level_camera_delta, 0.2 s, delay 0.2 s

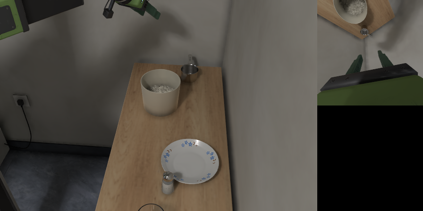R -34 536 1103, 48 69 55, -80 8 60, 56. Camera 1719, 0 66 75, 100 0 0

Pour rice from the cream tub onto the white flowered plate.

R500551500499500501500
